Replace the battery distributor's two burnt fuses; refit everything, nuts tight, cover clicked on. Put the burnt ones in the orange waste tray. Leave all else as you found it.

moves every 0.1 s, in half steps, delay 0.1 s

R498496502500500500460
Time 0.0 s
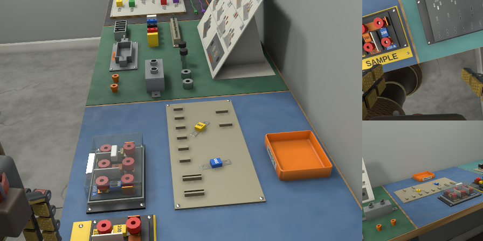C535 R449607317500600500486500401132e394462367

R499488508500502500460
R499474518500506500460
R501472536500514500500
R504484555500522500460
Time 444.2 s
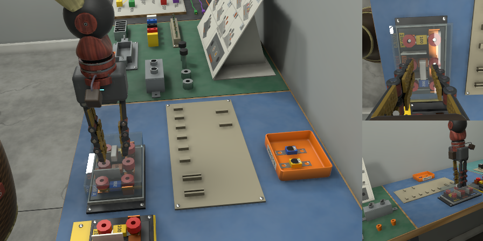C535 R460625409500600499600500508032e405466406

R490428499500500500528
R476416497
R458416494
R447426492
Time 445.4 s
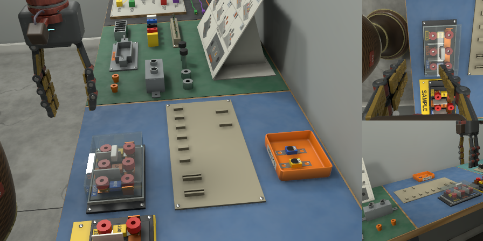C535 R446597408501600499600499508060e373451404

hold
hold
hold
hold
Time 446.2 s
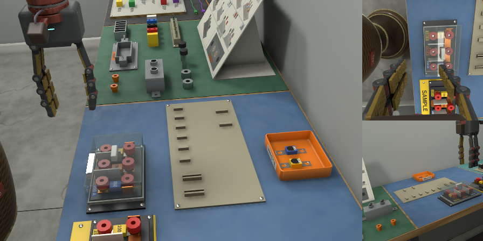C535 R445596408500600499600500508060e373451404

hold
hold
hold
hold
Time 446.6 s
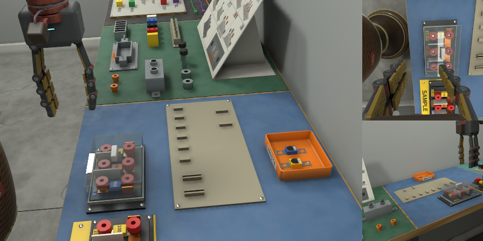C535 R445596408500600499600500508060e373451404

done
